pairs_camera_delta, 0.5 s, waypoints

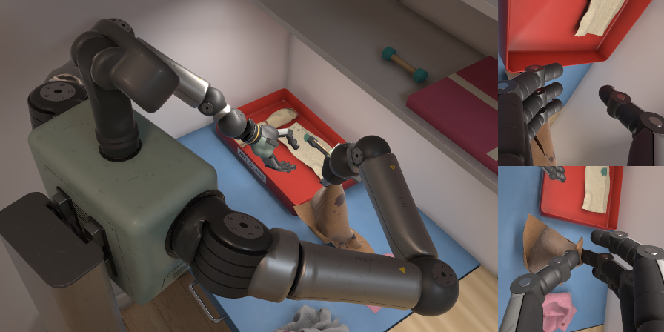R 211 9 1430, 1 9 100, 61 -79 6, 0, tips 0 -11 145, 23 19 146, 0 7 146, -23 20 146. L 118 -32 1642, 70 35 62, 40 -91 6, 40, tips 0 29 145, 23 -28 147, 0 -28 147, -23 -28 146. Base. Camera 1349, 1 -69 -73

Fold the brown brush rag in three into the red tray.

R: position x=+0 y=+0 z=+0 grip=-1 thumb thumb_x=+0 thumb_y=+3 thumb_z=-1 index index_x=+0 index_y=+0 index_z=+0 middle middle_x=+0 middle_y=-7 middle_z=-4 ring ring_x=+0 ring_y=+0 ring_z=+0 | L: position x=-8 y=+7 z=-10 rotation rx=-18.5 ry=+0.9 rz=-8.1 grip=-1 thumb thumb_x=+0 thumb_y=+0 thumb_z=+0 index index_x=+0 index_y=+0 index_z=+0 middle middle_x=+0 middle_y=+0 middle_z=+0 ring ring_x=+0 ring_y=+0 ring_z=+0 | base forward=+0 left=+0 turn_left=+0.0
